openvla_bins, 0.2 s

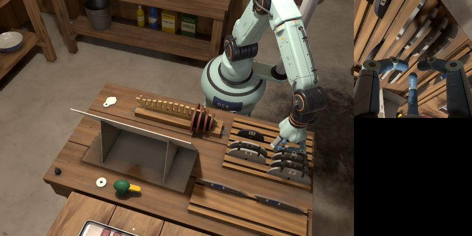R 382 107 1070, -2 63 77, -13 76 -63, 19, tips 0 -18 133, 15 9 132, -15 9 132. Base. Camera 1882, 2 -63 -77

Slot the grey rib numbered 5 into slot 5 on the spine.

153 148 125 128 142 147 35 128 128 128 128 128 128 128 128 128 128 128 128
